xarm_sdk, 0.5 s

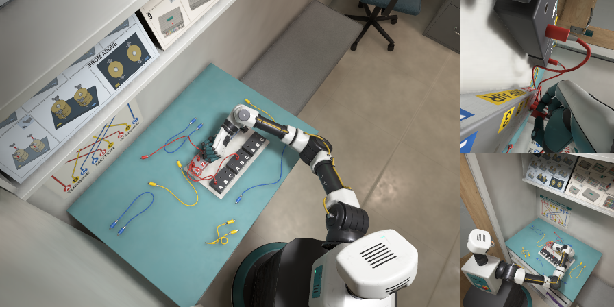R 540 -406 58, 85 27 -46, -32 95 -3, 0, tips 14 37 105, 18 58 108, 7 45 63, -10 43 56, -22 42 51. Base. Camera 376 112 1272, 4 -41 -91, -98 -20 5
arm.set_servo_cartesian([540.1, -406.4, 58.0, -175.9, 62.5, -157.6])
arm.set_gripper_position(0)
arm.move_thumb(13.6, 37.2, 104.7)
arm.move_index(18.3, 57.8, 108.0)
arm.move_middle(6.7, 45.2, 63.1)
arm.move_ring(-9.8, 43.0, 56.5)
arm.move_little(-22.1, 41.8, 51.0)
base.move(0.0, 0.0, 0.0)

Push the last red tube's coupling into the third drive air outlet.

arm.set_servo_cartesian([540.9, -408.9, 46.6, -175.8, 62.0, -157.6])
arm.set_gripper_position(2)
arm.move_thumb(21.4, 59.5, 89.5)
arm.move_index(24.5, 34.3, 89.8)
arm.move_middle(6.8, 45.2, 63.0)
arm.move_ring(-9.9, 42.8, 56.8)
arm.move_little(-21.9, 41.8, 50.9)
base.move(0.0, -0.1, 0.0)
